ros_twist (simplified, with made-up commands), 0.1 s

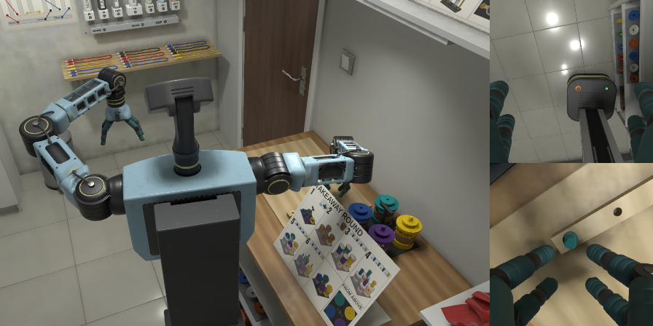R 371 -596 68, 0 0 -100, 37 93 0, 28, tips 18 -23 131, 19 22 131, -19 22 131, -19 -22 131. L 524 181 330, 0 0 -100, 0 -100 0, 112, tips 19 66 131, 19 -66 131, -19 -66 131, -19 66 131. Base. Camera -824 67 1207, 77 -19 -61, -23 -97 2

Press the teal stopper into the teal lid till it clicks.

right_twist: {linear: {x: 0.004, y: -0.002, z: -0.047}, angular: {x: 0.00, y: 0.00, z: 0.00}}
right_gripper: {position: 0.019}
right_thumb: {thumb_x: 0.000, thumb_y: 0.047, thumb_z: -0.002}
right_index: {index_x: 0.000, index_y: -0.022, index_z: 0.000}
right_middle: {middle_x: 0.000, middle_y: -0.030, middle_z: 0.000}
right_ring: {ring_x: 0.000, ring_y: 0.030, ring_z: 0.000}
left_twist: {linear: {x: 0.000, y: 0.000, z: 0.000}, angular: {x: 0.00, y: 0.00, z: 0.00}}
left_gripper: {position: 0.112}
left_thumb: {thumb_x: 0.000, thumb_y: 0.000, thumb_z: 0.000}
left_index: {index_x: 0.000, index_y: 0.000, index_z: 0.000}
left_middle: {middle_x: 0.000, middle_y: 0.000, middle_z: 0.000}
left_ring: {ring_x: 0.000, ring_y: 0.000, ring_z: 0.000}
cmd_vel: {linear: {x: 0.000, y: 0.000}, angular: {z: 0.00}}
